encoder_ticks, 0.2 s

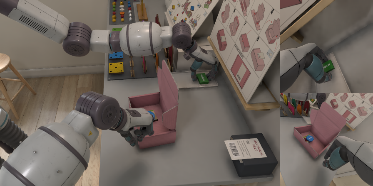R joints 34 51 -42 122 39 -66 25, 562 -171 114, 0 0 -100, 89 46 0, 0, tips 21 45 154, 24 72 155, 8 54 93. L joints 49 12 -17 62 10 -62 14, 893 232 26, 0 2 -100, -100 -6 0, 50, tips 21 -23 153, 30 -93 155, 6 -93 154. Torso joints 554. Base. Camera 554 -675 775, 3 74 -67, 100 -7 -2
2439,2624,1574,3435,2492,1301,2337,0,21,45,154,24,72,155,8,54,93,2608,2186,1850,2758,2165,1343,2211,50,21,-23,153,30,-93,155,6,-93,154,554,0,0,2048

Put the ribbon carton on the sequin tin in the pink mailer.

2440,2624,1574,3435,2493,1300,2336,1,21,44,154,24,72,155,8,54,93,2607,2186,1850,2757,2165,1345,2211,48,21,-24,153,30,-91,155,6,-92,154,553,0,0,2048
